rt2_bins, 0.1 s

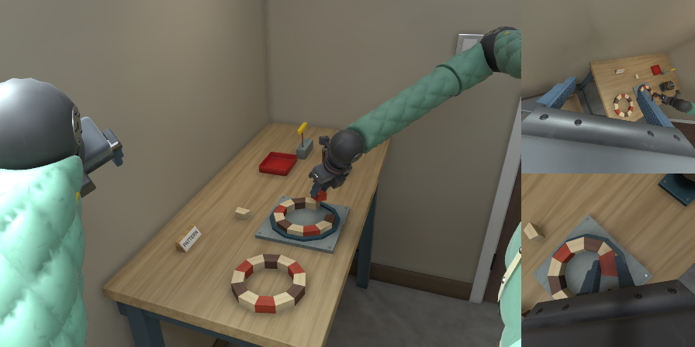R 645 -435 904, 45 -22 -86, -44 -90 0, 27. L 710 255 1271, 57 -49 -66, -39 -87 31, 110. Base. Camera 227 547 1539, 47 -75 -47, -86 -51 -5

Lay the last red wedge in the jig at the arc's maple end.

0 126 128 124 128 128 131 254 128 128 128 128 128 128 0 128 128 128
